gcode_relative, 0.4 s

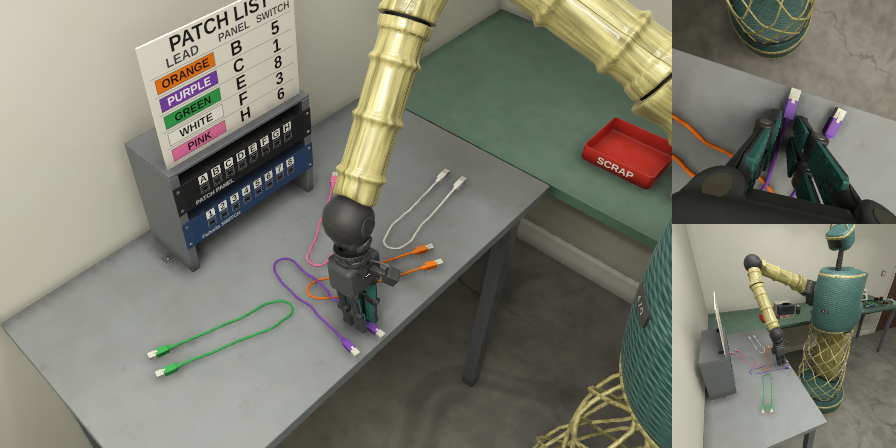R 603 -124 22, -11 8 -99, 54 84 1, 19. Base. Camera 496 615 1029, 14 -68 -72, -98 -18 -2

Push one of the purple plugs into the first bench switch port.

G91 G1 X0.1 Y0.0 Z2.9 A0.0 B0.0 C0.0 S0.0
